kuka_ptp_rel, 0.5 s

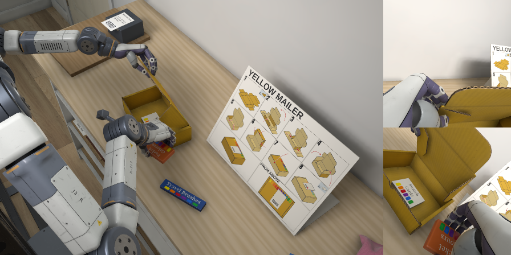R joints 9 49 -48 127 7 -63 51, 409 -167 972, 6 1 -100, 97 24 6, 50, tips 15 14 124, 21 78 126, 4 79 125, -12 79 122, -27 75 109. L joints 15 33 -37 101 44 -26 46, 548 60 1029, 13 -76 -63, -98 -1 -19, 0, tips 1 -40 122, 21 -49 123, 5 -54 125, -14 -60 122, -27 -50 109. Torso joints 900. Base. Camera 72 -798 1907, 38 51 -77, 80 -60 0

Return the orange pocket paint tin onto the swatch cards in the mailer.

R: PTP_REL {A1 -0.73, A2 -22.84, A3 -6.32, A4 -4.89, A5 -23.47, A6 -21.37, A7 11.62}
R: GRIP(35.3)
L: PTP_REL {A1 0.06, A2 -0.06, A3 -0.03, A4 -0.09, A5 -0.01, A6 -0.02, A7 -0.01}
L: SET_thumb({thumb_x 1.4, thumb_y 0.1, thumb_z 0.9})
L: SET_index({index_x 0.1, index_y 0.5, index_z -1.0})
L: SET_middle({middle_x -0.2, middle_y 0.8, middle_z -1.4})
